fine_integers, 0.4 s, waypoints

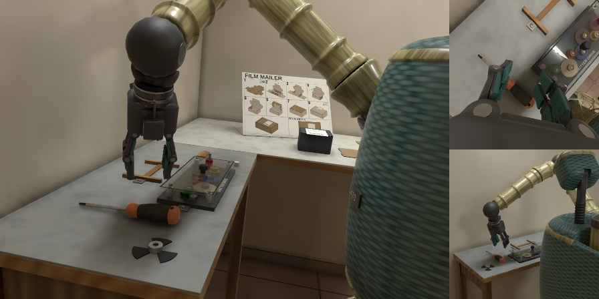R 589 0 96, 14 -37 -92, -93 -37 1, 54. Base. Camera 405 589 293, 7 -97 -25, -99 -9 9
58880,29,9583,23767,-16093,4812,5401,0,0,0

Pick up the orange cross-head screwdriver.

59775,1286,9566,28895,-6266,6753,5403,-1,2,1
